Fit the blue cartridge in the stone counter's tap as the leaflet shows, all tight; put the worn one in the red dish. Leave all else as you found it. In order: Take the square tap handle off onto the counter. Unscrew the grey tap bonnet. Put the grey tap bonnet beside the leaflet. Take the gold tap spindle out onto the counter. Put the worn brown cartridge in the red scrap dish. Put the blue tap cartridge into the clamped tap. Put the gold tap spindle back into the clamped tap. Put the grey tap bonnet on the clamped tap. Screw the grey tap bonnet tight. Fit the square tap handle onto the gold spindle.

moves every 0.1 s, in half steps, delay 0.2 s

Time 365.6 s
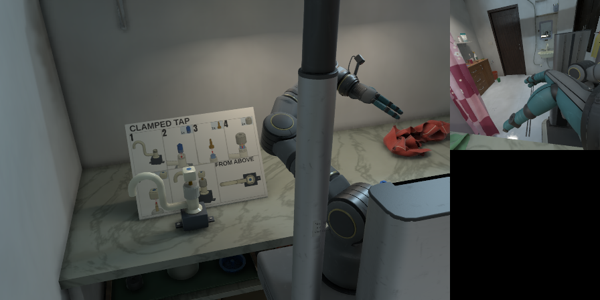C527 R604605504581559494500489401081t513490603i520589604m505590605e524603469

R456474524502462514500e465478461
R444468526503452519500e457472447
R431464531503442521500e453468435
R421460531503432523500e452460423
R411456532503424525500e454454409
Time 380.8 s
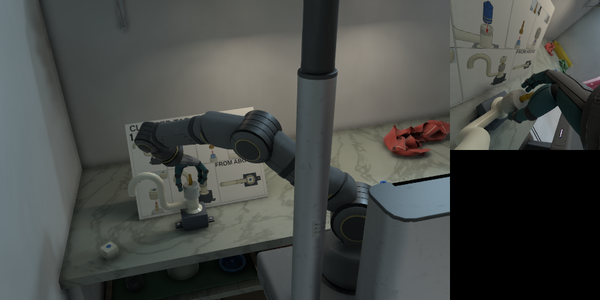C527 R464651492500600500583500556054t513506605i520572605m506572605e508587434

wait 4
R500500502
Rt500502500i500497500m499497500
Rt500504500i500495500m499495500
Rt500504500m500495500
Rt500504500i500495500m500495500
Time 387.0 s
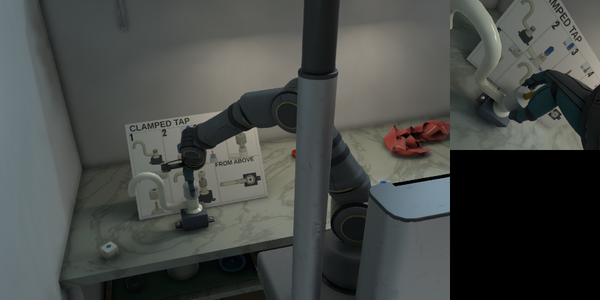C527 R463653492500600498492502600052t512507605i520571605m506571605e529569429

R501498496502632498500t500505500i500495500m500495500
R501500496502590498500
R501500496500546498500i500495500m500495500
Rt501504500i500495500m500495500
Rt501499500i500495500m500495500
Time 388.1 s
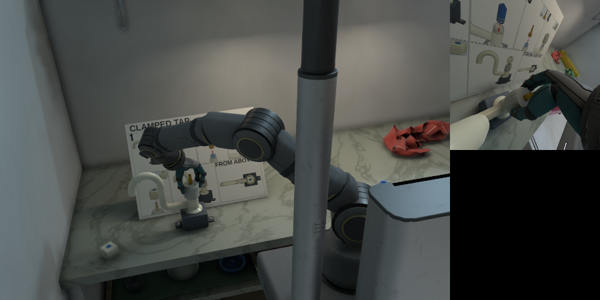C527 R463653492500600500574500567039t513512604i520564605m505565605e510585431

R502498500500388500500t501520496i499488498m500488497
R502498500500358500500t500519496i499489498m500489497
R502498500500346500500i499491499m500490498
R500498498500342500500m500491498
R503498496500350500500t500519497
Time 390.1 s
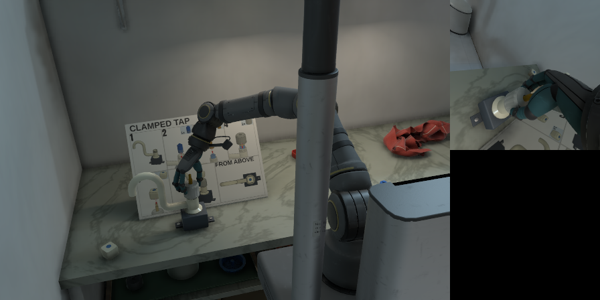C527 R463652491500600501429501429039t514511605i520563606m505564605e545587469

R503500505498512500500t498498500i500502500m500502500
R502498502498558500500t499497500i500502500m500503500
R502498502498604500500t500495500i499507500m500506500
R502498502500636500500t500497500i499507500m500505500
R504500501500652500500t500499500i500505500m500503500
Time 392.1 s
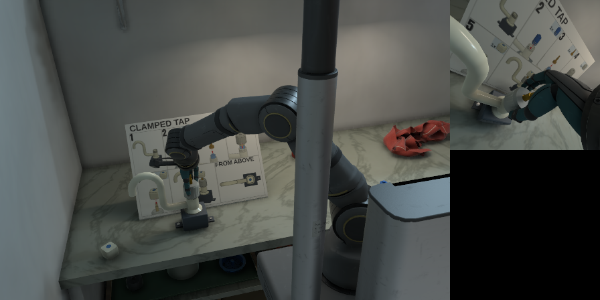C527 R463652492499600499524501597052t513507605i520572606m505571605e522572427

R501500494500564498500
Rt500504500i500497500m500495500
Rt500504500i500496500m500495500
R502500500t500504500i500496500m500499500
Rt500499500i500495500m500501500
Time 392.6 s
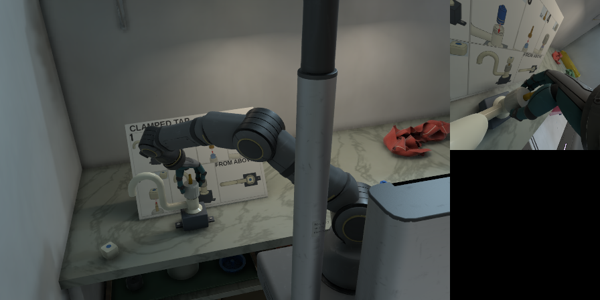C527 R463652492500600500574500567043t513511605i520568606m505566605e509584430

Ri500495500
Rt500501500i500499500m500498500
R502498500500490500500t501508499i500496499m500495499
R502498502500448500500t501515498i499493498m500492498
R500498502500404500500t501517497i499491498m500492498
R500498502500368500500
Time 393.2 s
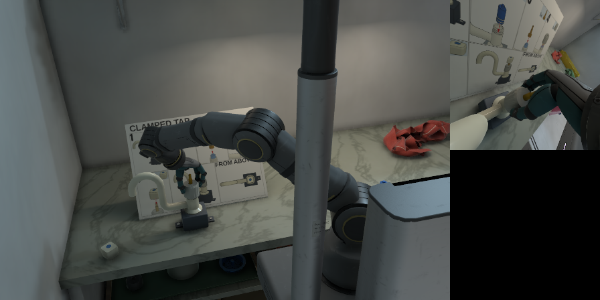C527 R463652492500600500573500569041t513512605i520565606m505565605e509584430

R500498500500350500500t501518497i500491499m500492498
R500498498500344500500
R502498498500344500500
R502498498500358500500
R502498498500374502500
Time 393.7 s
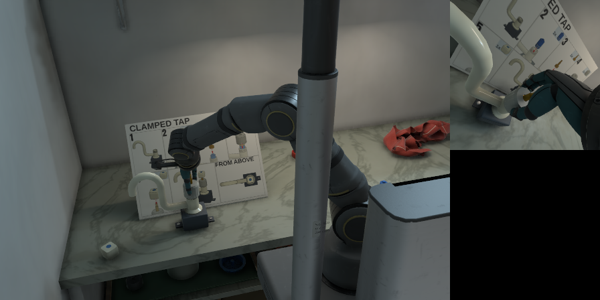C527 R463652492501600499485501599039t513512605i521563605m505564605e528569428

R502500498502386502500
R502500500502394502500
R504500503502396500500
R504500503500396500500
R502500502498382502500
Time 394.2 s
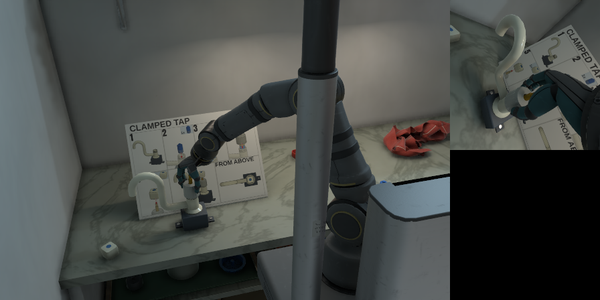C527 R463652491501600500424501564039t513513604i521564605m505565605e538566435

R502498502495366503500
R502496502495350503500
R502496502495344503500
R502496502495340503500
R504498503496350501500t500512498i498493499m501494499
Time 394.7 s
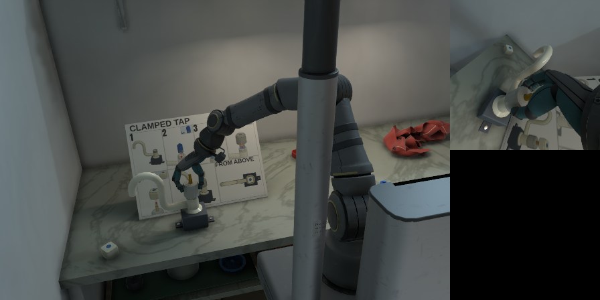C527 R463652491502600502401502487039t513513605i521564605m505564605e548573455

R504498503496388501500t500505500i499498500m500498500
Rt499500500i500501500m500501500
Rt499499500i500502500m500502500
R504500503498500500500t499499500i500502500m500503500
R502498502498544500500t499498500i500502500m500503500
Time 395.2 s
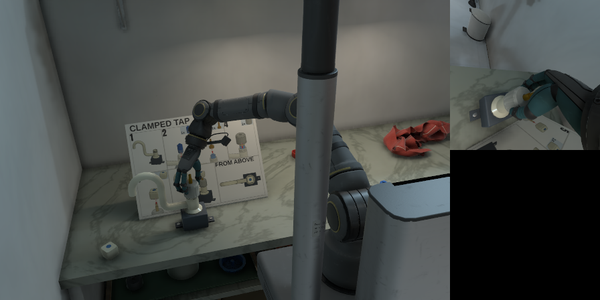C527 R463652491500600501440501420042t514511605i521566606m505566605e541591471

R502498502498592500500t499495500i500506500m500505500
R502498502498630500500t499496500m500504500
R504498501500648500500t499498500i499503500
R506500501500656500500
R506502503500656500500
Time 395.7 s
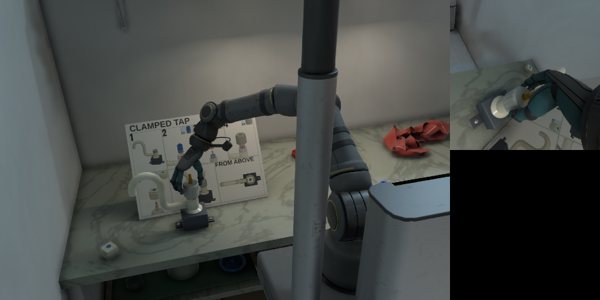C527 R463652491501600500412501453051t513507605i521571606m505571605e546584467

R506500503502642502500
R504496503501624504500
R502492502503610505500
R500490502501604504500
R498492502501604504500
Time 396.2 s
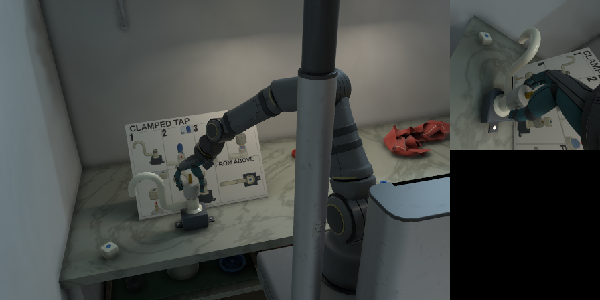C527 R464653491502600499410502544051t513507605i520571606m505571605e544568445

R498492502502606502500
R499492504504618501500
R499492506504634499500
R501492506506648499500
R501494504506656499500
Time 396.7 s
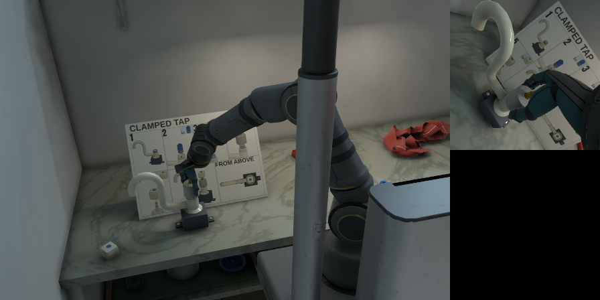C527 R463653491500600497460503591051t513507605i520571606m505571605e534567430

R502494502506658499500
R500496498504656499500t500501500m501498500
R501498496502622498500t500504500i500496500m501495500
R501500496500578498500t500499500
Rm500495500
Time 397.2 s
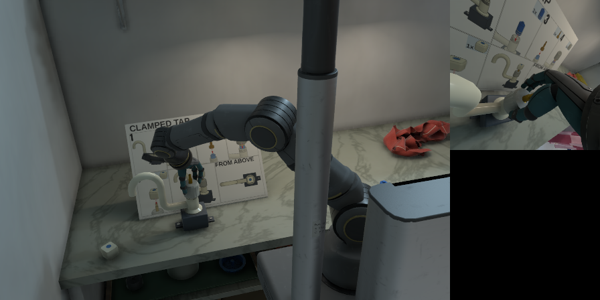C527 R463652492499600500556501583051t512507605i520571606m505570605e516577428

R502500498i500495500m500495500
Ri500495500m500495500
Ri500495500m499500500
Ri500493500
Rt500503500i500497499m500498499
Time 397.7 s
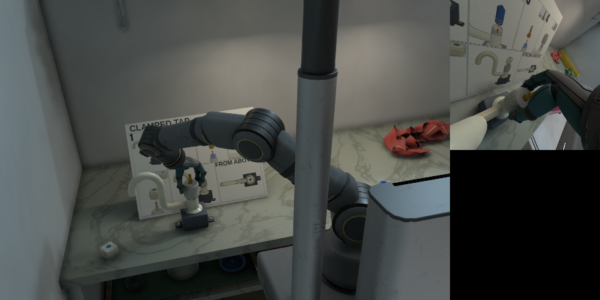C527 R463652492500600500574500567046t512506605i520564606m505565606e509585430

Rt501509500i499495499m500494499
Rt501515499i499492498m500491498
Rt501515498i499491498m500491498
R500498500500482500500t501516498i499488498m500489498
R500498500500440500500
R500498502500394500500
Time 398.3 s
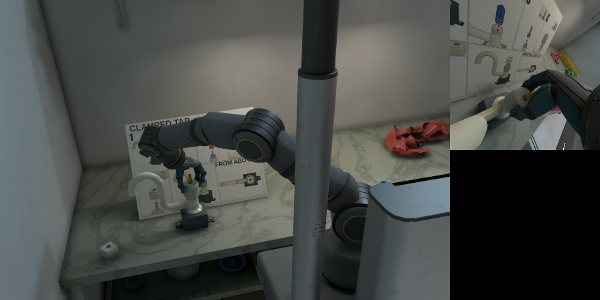C527 R463652492500600500574500567039t513511605i520563605m505563605e509585430

R498498500500362500500m500490497
R498498498500346500500t501516497i499490498
R499498496500342500500
R501500496500346500500
R501500494500362500500
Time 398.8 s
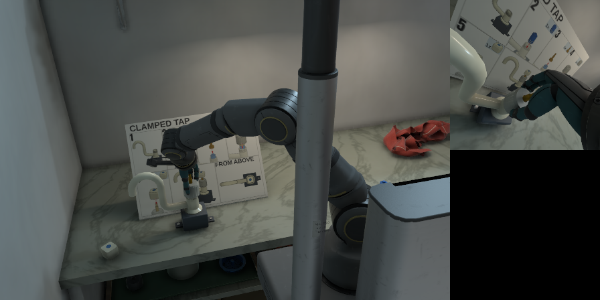C527 R463652492500600500512500599039t512510605i520561606m505561605e520574427

R503500496500376500500
R503500496500388500500
R502500498500394502500
R504500499500398502500
R504500499498394502500
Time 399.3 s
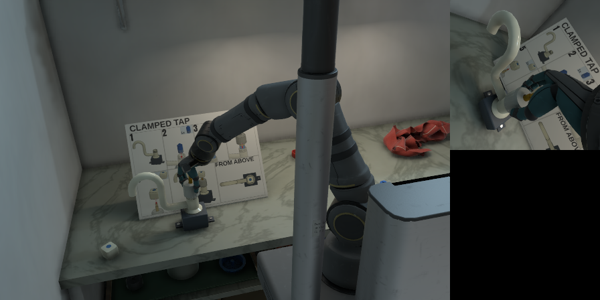C527 R463652492501600500431501572039t512511604i520562606m505563605e536566432

R504500499498378502500
R502498498496362501500
R504496499495348503500
R504496501495342503500
R506496501496340501500
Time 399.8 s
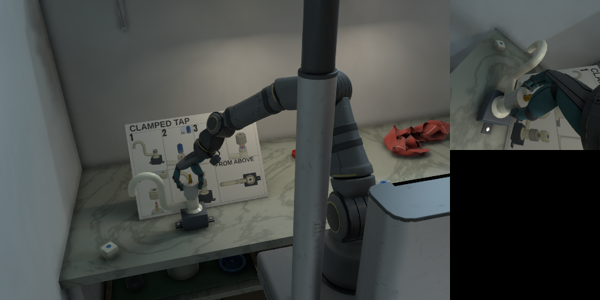C527 R463652491502600502400502504039t512511604i520562605m505562605e546570450

R506498503496356501500t501511499i499494499m500494499
R506498503498398500500t500503500i500499500m500499500
R505500505t499500500i500501500m500501500
Rt498499500i500501500m500502500
R505500505498508500500t499498500i500501500m500502500
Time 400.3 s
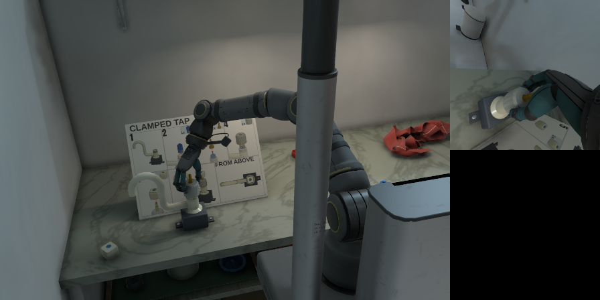C527 R463651491499600501436500423040t514510604i520563606m505562605e542589470

R504500503498556500500t499497500i500502500m500502500
R504498503500602500500t500495500i500507500m500507500
R502498502500636500500t500498500i499508499m500508499
R504498501500652500500t501500500i499506500m500505500
R504500501500658500500i500501500
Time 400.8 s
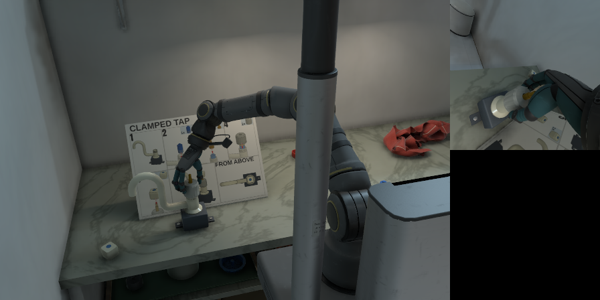C527 R463651491500600500420500440050t512506604i520568606m505568606e544587469

R506502503500654500500
R506500503502640502500t500501500
R504496503501624504500
R502492502503612505500
R500490500501606504500
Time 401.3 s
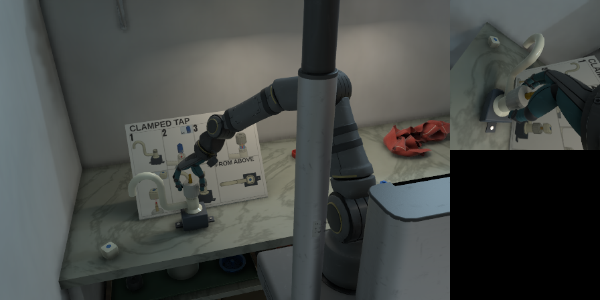C527 R464653491503600499408503540052t513507604i520571606m505572606e544568444

R498490502501606504500
R498490502504610503500
R499490504504624503500
R499492506506638501500
R501492506506652501500
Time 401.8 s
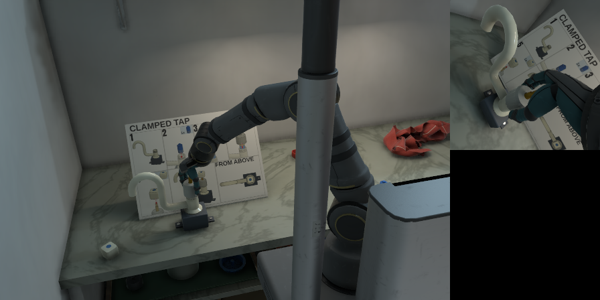C527 R463652491501600497457503590052t513507604i520571606m505572606e533567430

R501494504506658499500
R502496500504660499500
R501498496502648498500t500504500i500498500m500496500
R501500496502608498500t500501500i500496500m500495500
R501500496500564498500m500495500
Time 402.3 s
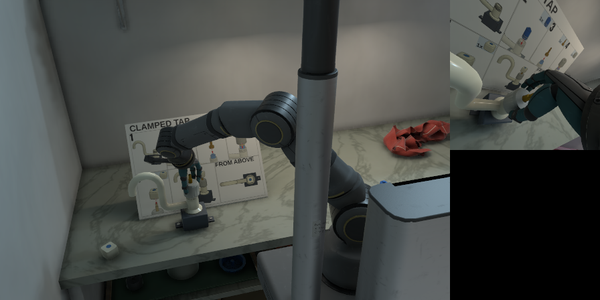C527 R463651492499600499544501590052t513507604i520571606m505572606e518575427

Rt500499500i500496500m500495500
Ri500495500m500494500
R502500500500502500500i500495500m500494500
Ri500494500m500499500
Ri500494500
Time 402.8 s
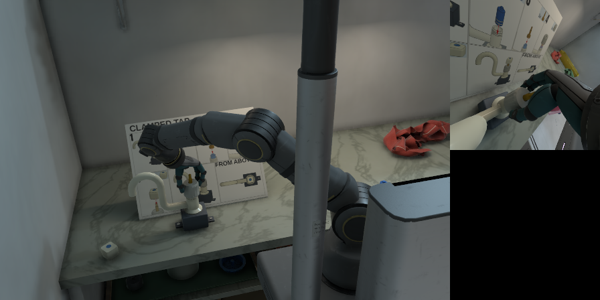C527 R464651492500600500574500567043t513508604i520564606m505564606e509585430

Rt500503500i500498499m500498499
Rt500508500i499496499m500494499
Rt501514499i499493499m500492498
R500498500500474500500t501517498i499491498m500490497
R500498500500430500500
R500498500500388500500t501517497i499489498m500489497
R500498500500358500500i499490498
R498498500500346500500
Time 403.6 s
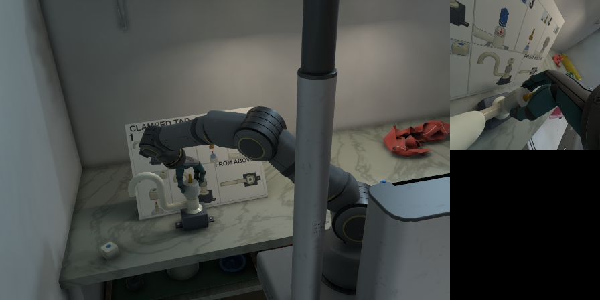C527 R463651492500600500561500579039t513511605i520562605m505563605e514579428

R498498498500342500500
R499498496498350500500
R501498496500364502500
R501500496500380502500
R503500496500390502500
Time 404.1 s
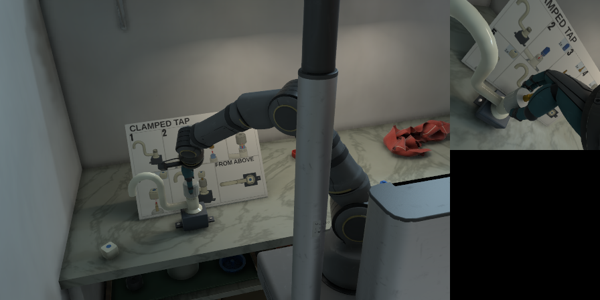C527 R463651492501600499468501595038t513511604i521561605m506562605e532567429

R502500498500394500500
R504500501500396500500
R502500500500386502500
R502498498497372504500
R502498498495356503500
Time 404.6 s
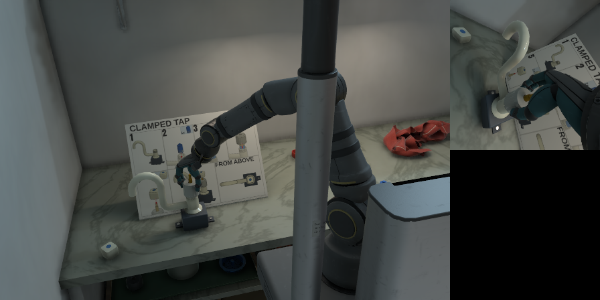C527 R463651491502600501413502549038t513511604i521562605m506563605e543567442

R502496500495346503500
R504496501495342503500
R504496501496340501500
R506498503496366501500t500509499i499496499m500496499
R505500505496412499500t499501500i500501500m500501500
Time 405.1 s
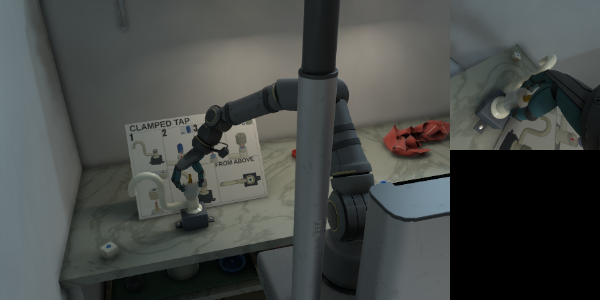C527 R462651491501600502406502467039t513510604i521561605m506561605e547577461

Rt498500500i500501500m500502500
R505500505t498499500i500501500m500502500
R505500505498522500500t498498500i500502500m500502500
R503498505498568500500t499497500i500502500m500503500
R504498503500614500500t500496500i499508500m500508500e555412441
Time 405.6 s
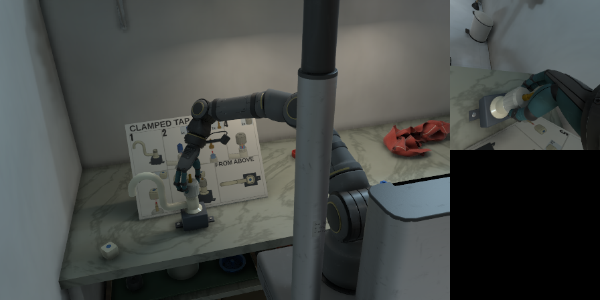C527 R463651491500600501440500420043t513508604i521564605m506564605e540590470

R504498503500642500500t500499500i499508500
R504498501500654500500t500501500m500504500
R506500503500658500500i500502500
R506500503500650502500i500499500
R504498503502634502500
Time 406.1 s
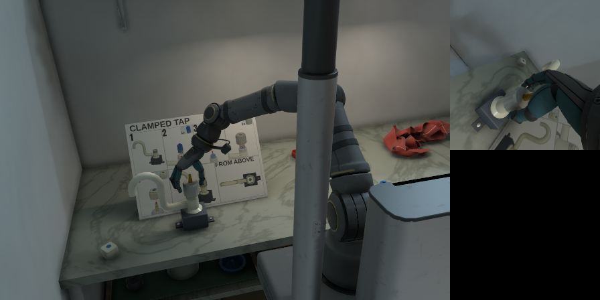C527 R463651491502600500402502482053t513506604i520572605m506571605e547573455

R502494502501618504500
R500492502501608504500
R498492500501604504500
R498492500502604502500
R500492502504612501500
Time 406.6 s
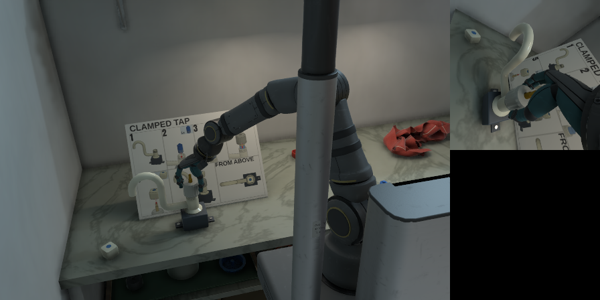C527 R464652492502600499418502557052t513507604i520571605m506571605e541566438

R499492504504628501500
R501492506506644499500
R499494506506654499500
R499494504506658497500
R500496500505658497500
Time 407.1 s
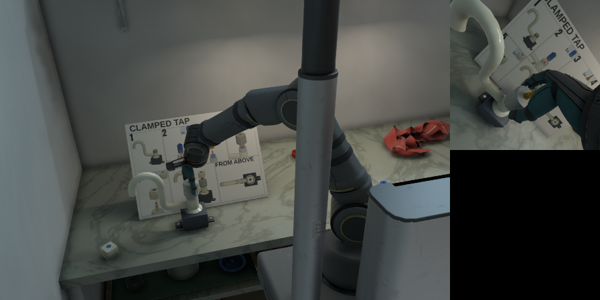C527 R463651492500600497490502599052t513507604i520571605m506571605e526570427

R501498496503638496500t500505500i500495500m500495500
R501500494500594498500
R503502496500550498500t500505500i500495500m500495500
Rt500499500i500495500m500495500
Rt500498500i500495500m500495500
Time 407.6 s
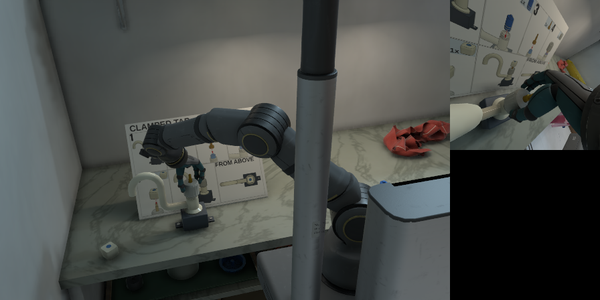C527 R463651492499600500568500573046t513509604i520568605m506568605e511583429

Ri500495500m500497500
Rt500503500i500499500
Rt500510499i499497499m500496498
Rt501516498i499494499m499493498
R500498500500480500500t501517498i499492499m499492498
R500498500500438500500t501517498i499491499m499490498
R500498500500394500500i499490498
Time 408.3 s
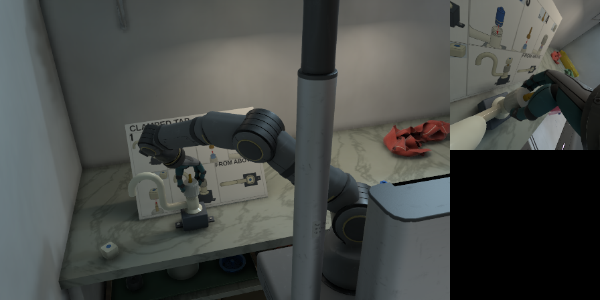C527 R463651492500600500574500568039t513512604i520563605m505564605e510584430

R500498500500364500500
R500498498500350500500t500517497
R500498498500346500500
R501498496500350500500
R503500496500364500500
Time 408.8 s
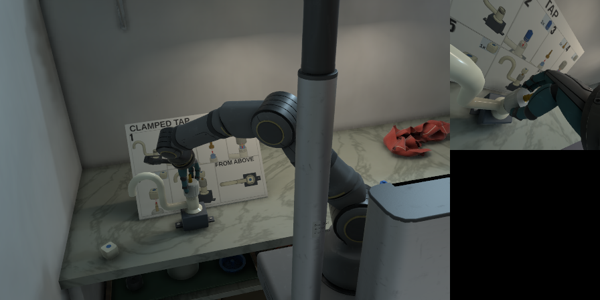C527 R463651492500600500521500598038t513511605i520562605m505562605e521573426

R503500496500378500500
R504500499500388502500
R504500501500394502500
R504500503500396502500
R504500503500388500500
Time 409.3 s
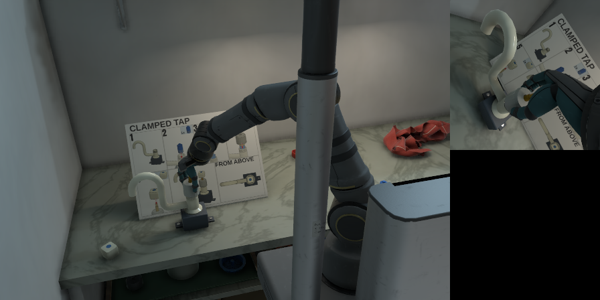C527 R463651491501600499431501573038t512513604i520563605m505564606e539566434

R502498500498374502500
R502498500495358503500
R502498500495348503500
R502496502495344505500
R504498503495344503500
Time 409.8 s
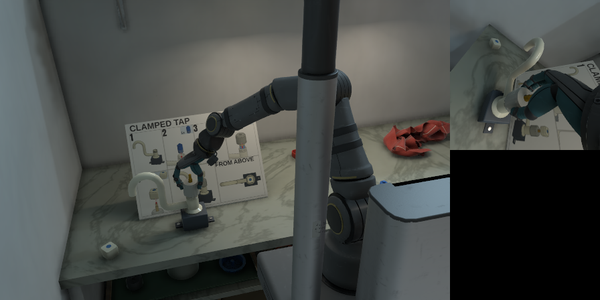C527 R463651491502600501400502502038t513512604i520562605m504563605e547573454

R505498505496344501500
R506498503496344499500t499518497i499493499m501492498
R506498503496370499500
R506496503496414497500
R506494501
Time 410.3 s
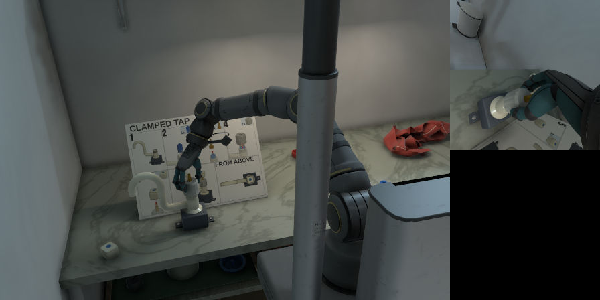C527 R463650491500600502439501421038t513511604i520562605m505563606e540589469

R506494501498484498500
hold
hold
hold
R502482500500508500500
